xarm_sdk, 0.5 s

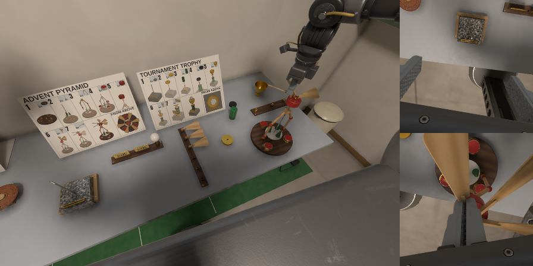R 500 -504 1061, -4 -3 -100, 54 -84 1, 3. L 471 423 1249, 0 0 -100, 0 -100 0, 110. Base. Head -17 54. Camera 119 -22 1491, 56 -17 -81, -30 -96 0
right.set_servo_cartesian([499.7, -504.2, 1060.9, 179.7, 2.6, 32.8])
right.set_gripper_position(21)
left.set_servo_cartesian([470.6, 422.5, 1249.3, 180.0, 0.0, 0.0])
left.set_gripper_position(850)
base.move(0.0, 0.0, 0.0)
head.move(-17.2, 54.5)

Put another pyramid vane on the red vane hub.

right.set_servo_cartesian([499.4, -505.0, 1052.3, 179.7, 2.6, 32.8])
right.set_gripper_position(137)
left.set_servo_cartesian([470.8, 422.7, 1249.2, 180.0, 0.0, 0.0])
